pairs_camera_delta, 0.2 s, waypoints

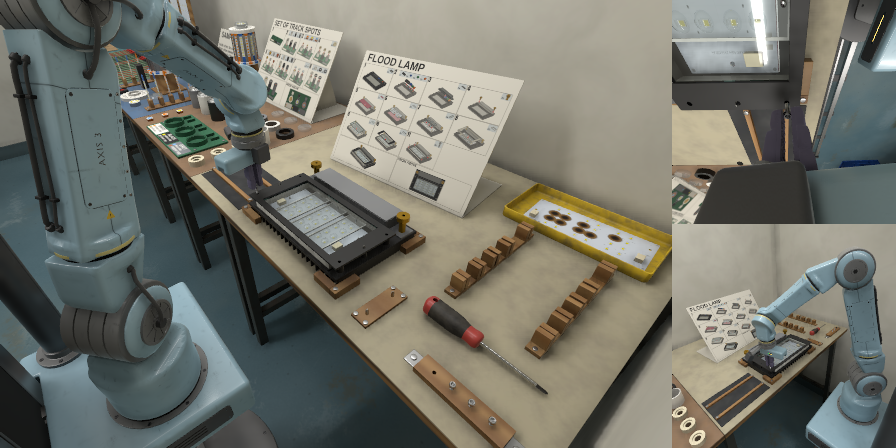R -176 -95 814, 3 80 61, -64 48 -60, 8. Base. Camera 499, -3 -79 -61

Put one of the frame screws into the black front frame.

position x=+2 y=+9 z=+7 rotation rx=+0.0 ry=-0.2 rz=+0.1 grip=-7 | base forward=+0 left=+1 turn_left=+0.0
